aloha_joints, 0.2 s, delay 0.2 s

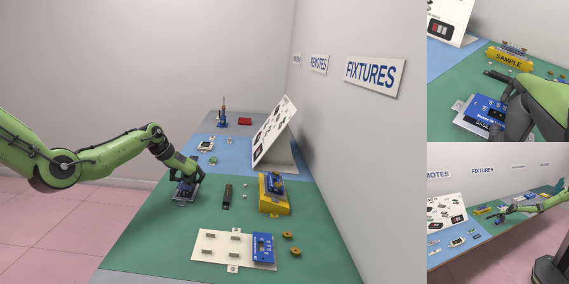R joints 25 30 71 -71 74, 594 -481 36, 27 9 -96, 26 -97 -2, 28, tips 16 18 107, 16 77 108, 6 45 63, -10 43 56. Torso joints 710. Base. Camera -182 -883 475, 88 35 -31, 38 -92 4
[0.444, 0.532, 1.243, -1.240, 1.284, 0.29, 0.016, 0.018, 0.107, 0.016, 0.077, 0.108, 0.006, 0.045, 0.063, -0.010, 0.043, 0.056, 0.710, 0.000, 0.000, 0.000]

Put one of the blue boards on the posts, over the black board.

[0.437, 0.533, 1.249, -1.232, 1.291, 0.14, 0.016, 0.022, 0.105, 0.017, 0.071, 0.106, 0.006, 0.045, 0.063, -0.010, 0.043, 0.056, 0.710, 0.000, 0.000, 0.000]
